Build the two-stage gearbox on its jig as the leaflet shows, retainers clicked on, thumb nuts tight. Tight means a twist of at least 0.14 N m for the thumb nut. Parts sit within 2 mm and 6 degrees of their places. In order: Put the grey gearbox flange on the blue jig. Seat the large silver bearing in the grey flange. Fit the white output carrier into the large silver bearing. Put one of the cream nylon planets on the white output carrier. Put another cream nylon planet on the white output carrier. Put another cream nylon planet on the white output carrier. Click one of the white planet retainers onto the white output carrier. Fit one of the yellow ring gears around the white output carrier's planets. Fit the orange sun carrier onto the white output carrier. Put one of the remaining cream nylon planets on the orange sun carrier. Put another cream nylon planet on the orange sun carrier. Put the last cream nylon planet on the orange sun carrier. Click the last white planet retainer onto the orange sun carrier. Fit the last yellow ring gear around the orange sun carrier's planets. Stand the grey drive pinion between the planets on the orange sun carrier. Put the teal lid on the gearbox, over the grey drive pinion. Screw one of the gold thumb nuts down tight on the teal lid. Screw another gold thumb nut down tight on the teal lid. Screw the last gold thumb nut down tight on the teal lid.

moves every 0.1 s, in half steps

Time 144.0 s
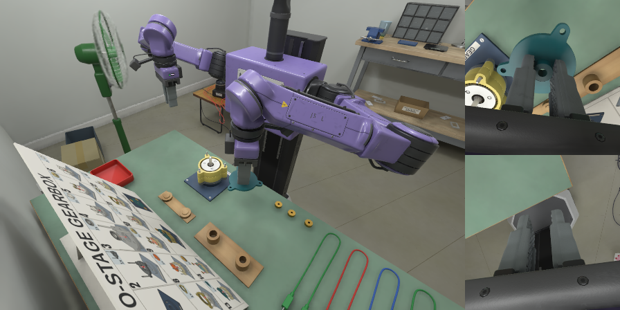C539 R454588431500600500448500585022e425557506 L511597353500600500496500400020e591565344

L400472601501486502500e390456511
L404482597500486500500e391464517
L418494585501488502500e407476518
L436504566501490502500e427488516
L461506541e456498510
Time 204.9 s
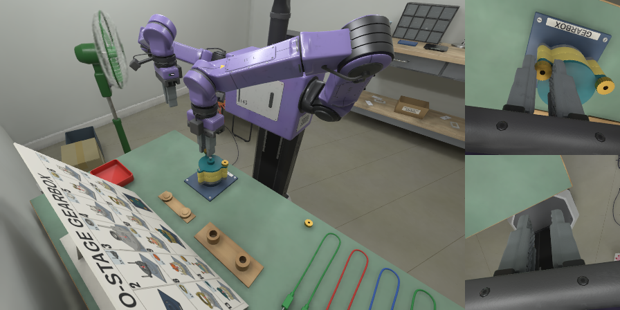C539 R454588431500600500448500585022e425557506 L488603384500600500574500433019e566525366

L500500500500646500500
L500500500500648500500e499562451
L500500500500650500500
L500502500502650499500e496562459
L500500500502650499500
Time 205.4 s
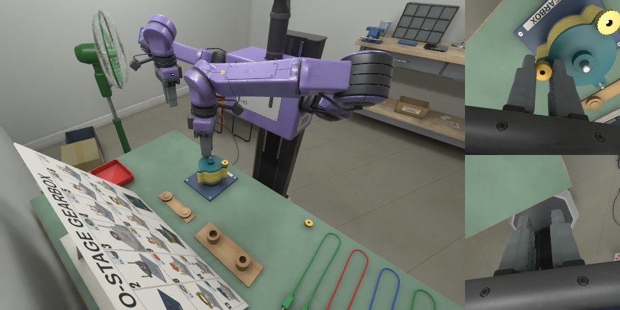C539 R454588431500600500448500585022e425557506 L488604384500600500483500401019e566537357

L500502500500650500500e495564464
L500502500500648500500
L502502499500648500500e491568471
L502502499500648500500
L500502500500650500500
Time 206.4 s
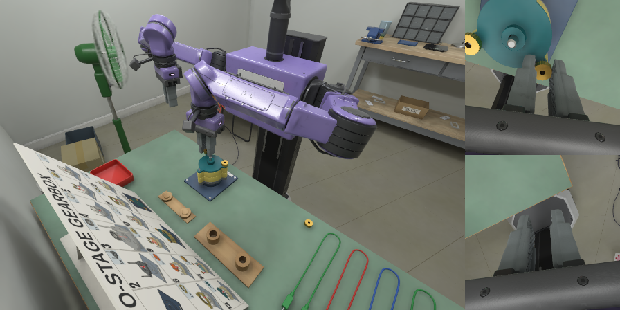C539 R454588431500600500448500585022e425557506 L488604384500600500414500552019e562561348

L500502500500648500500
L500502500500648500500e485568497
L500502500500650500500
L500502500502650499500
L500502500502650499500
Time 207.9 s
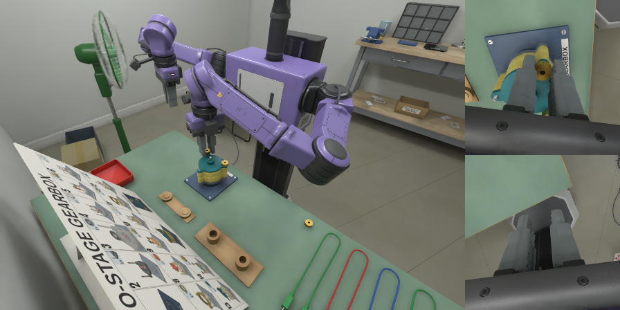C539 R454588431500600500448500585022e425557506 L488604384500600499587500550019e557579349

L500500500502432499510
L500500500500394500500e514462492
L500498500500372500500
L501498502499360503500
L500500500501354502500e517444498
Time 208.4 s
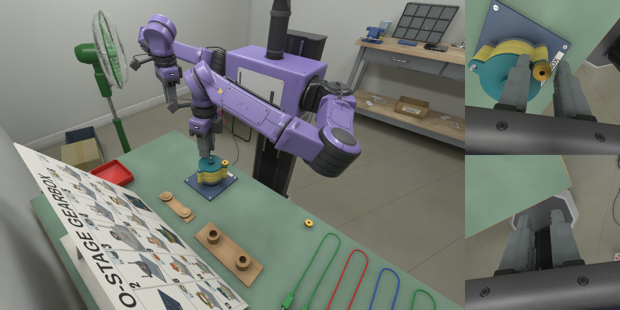C539 R454588431500600500448500585022e424556506 L488604384500600500530500595029e559572348

L501498497500352500500
L502498499500350500500
L500498500500350500500e519436506
L500498500500350500500
L500498500500352500500e515444510
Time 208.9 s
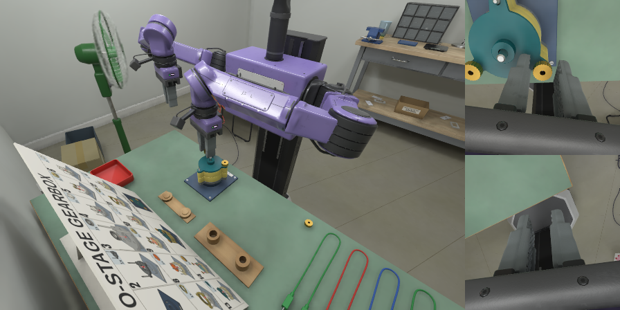C539 R454588431500600500448500585022e425557506 L488604384500600500434500575029e563559348

L499498498500352500500
L500500500500352500500e510444515
L500500500498350501500
L500500500500350500500e509444520
L500498500500350500500
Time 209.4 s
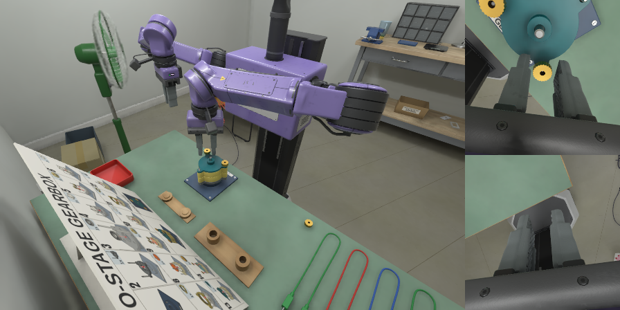C539 R454588431500600500448500585022e425557506 L488604384500600500401500483029e565547352

L500498500500350500500e508444528
L500498500500350500500
L500500500500350500500e506444533
L502498499500352500500
L502500499500352500500e503442539
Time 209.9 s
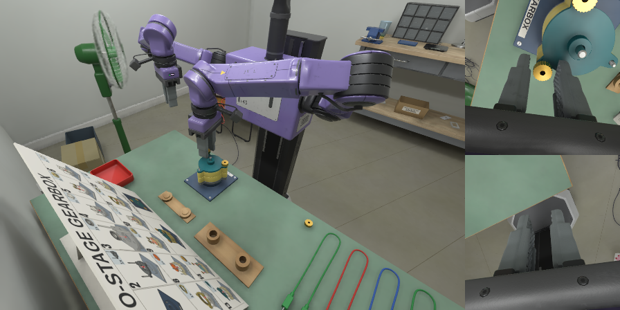C539 R454588431500600500448500585022e425557506 L488604384500600500463500407029e566536358

L500498500500352500500
L500500500500350500500e499444548
L499498498500350500500
L499500498500350500500e497446558
L499498498500352500500
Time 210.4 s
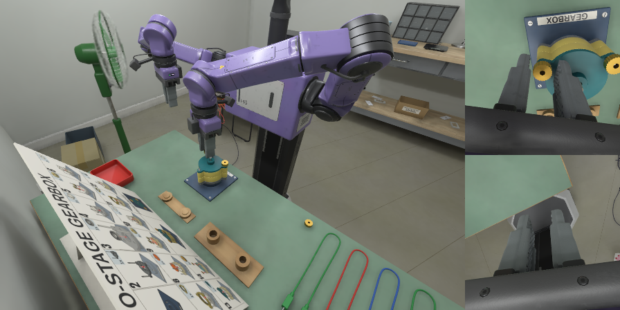C539 R454588431500600500448500585022e425557506 L488604384500600500560500420029e566524368

L500498500500364500500e494454560
L502498499500382500500
L502500499500418500500
hold
L500500500
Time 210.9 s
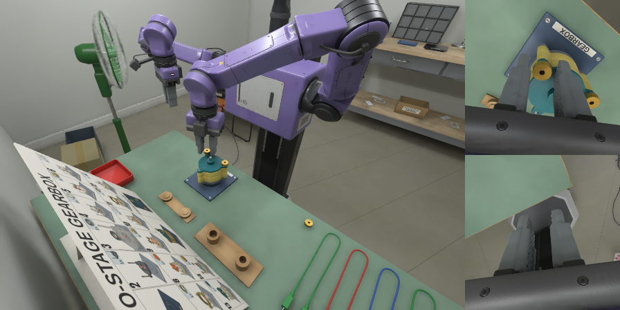C539 R454588431500600500448500585022e425557506 L488604384500600500596500472029e565517378

hold
hold
hold
L500500500500532500480
L500500500500566500500e506524465
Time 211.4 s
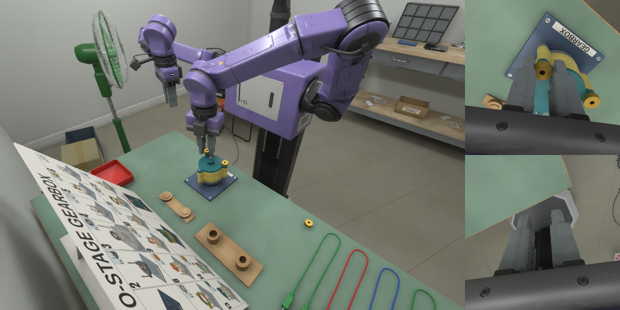C539 R454588431500600500448500585022e425557506 L488604384500600500595500470020e565517378

L500500500500604500500
L500500500500626500500e509546436
L500500500501640502500
L500500500501644502500e506556435
L500500500501646502500
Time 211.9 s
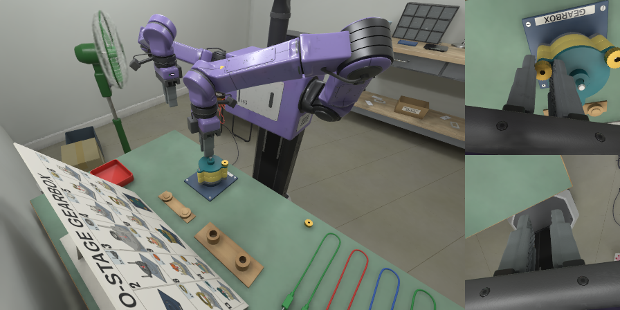C539 R454588431500600500448500585022e425557506 L488604384500600500543500410019e566525367

L500500500500646500500e503560446
L502500499500646500500
L502500499500646500500e498562454
L502502499500648500500
L500502500500648500500e495562462
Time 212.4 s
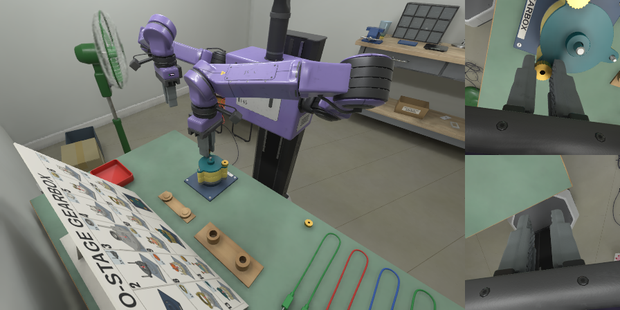C539 R454588431500600500448500585022e425557506 L488604384500600500439500421019e566537357

L500502500500648500500
L502502499500646500500e493562470
L502502499500646500500
L502502499500646500500e489564476
L502502499500648500500
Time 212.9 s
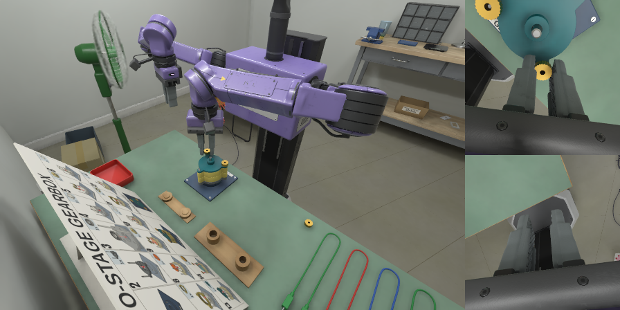C539 R454588431500600500448500585022e425557506 L488604384500600500400500509019e565548351

L502502499500648500500e488564482
L499502498500648500500
L499502498500646500500e486562487
L500502500500646500500
L500502500500646500500e485564492
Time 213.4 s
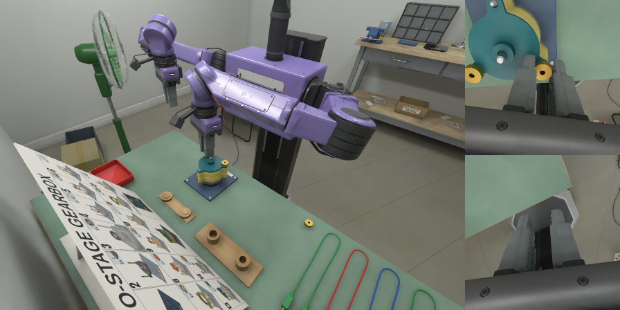C539 R454588431500600500448500585022e425557506 L488604384500600500454500589019e563560348

L500502500500648500500
L500502500500648500500e485566497
L500502500500648500500
L500502500502646499500e485562501
L500502500502634499500
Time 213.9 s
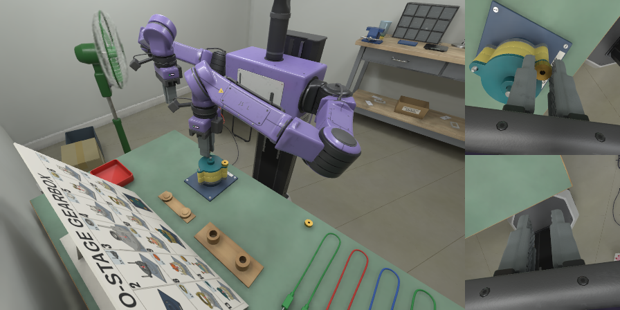C539 R454588431500600500448500585022e425557506 L488604384500600500551500586019e560572348

L500502500502618499500
L500502500500580500500
L500502500500546500500
L500502500500518500500
hold
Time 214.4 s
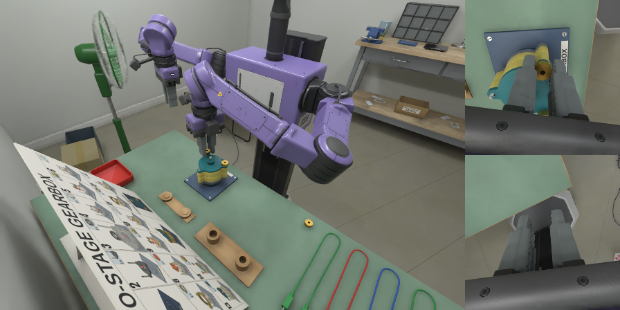C539 R454588431500600500448500585022e425557506 L488604384500600500583500556019e558578348

hold
hold
L500502500500466500514e502494499
L500500500500432500510
L500498500500396500500
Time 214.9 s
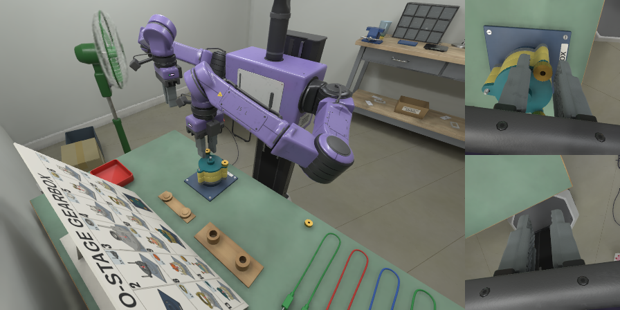C539 R454588431500600500448500585022e425557506 L488604384500600500571500571029e558577348

L500498500500374500500e518448495
L501498502500360500500
L500498500500354500500e515446499
L500498500500352500500
L500500500500352500500
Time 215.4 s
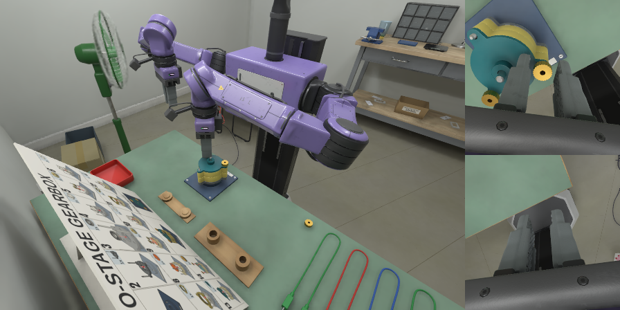C539 R454588431500600500448500585022e425557506 L488604384501600500483500599029e561566348

L502500499500352500500e514444506
L500498500500352500500
L500498500500352500500
L500498500498352501500e514442513
L500500500498352501500
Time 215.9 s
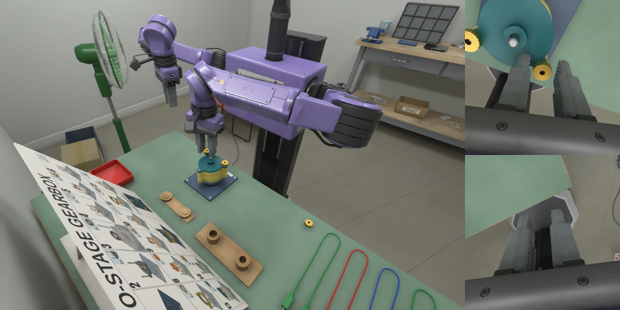C539 R454588431500600500448500585022e425557506 L488604384500600500407500538029e564554350

L502500499500354500500
L501500497500354500500e511442521
L499498498500352500500
L500498500500352500500e508444528
L500498500500352500500
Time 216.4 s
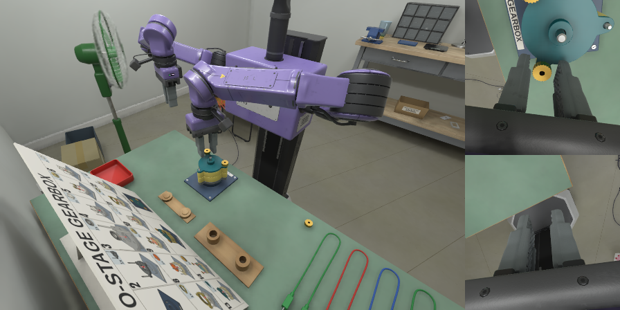C539 R454588431500600500448500585022e425557506 L488604384500600500419500442029e566542354

L500500500500352500500e506444533
L500500500500352500500
L500500500500352500500e501444540
L500498500500352500500
L500498500500352500500e500444547
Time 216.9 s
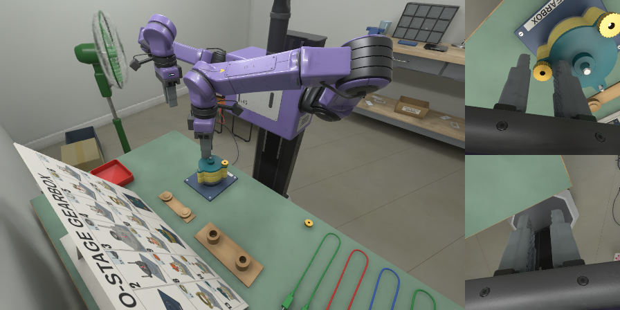C539 R454588431500600500448500585022e425557506 L488604384500600500496500400029e566531362

L502498499500352500500
L500500500500352500500e497446558
L500500500500356500500
L499498498500366500500e494456560
L499498498500382500500
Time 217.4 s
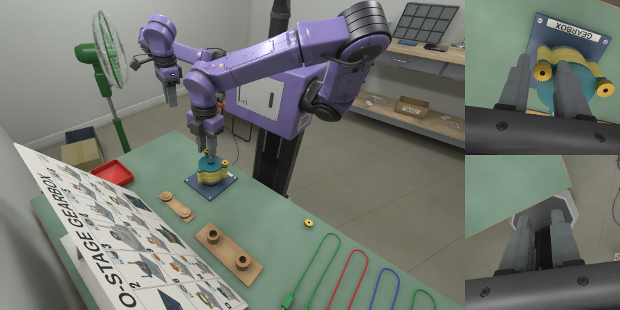C539 R454588431500600500448500585022e425557506 L488604384500600500586500449029e566520373

L501498497500418500500
L502500499
hold
hold
hold
hold
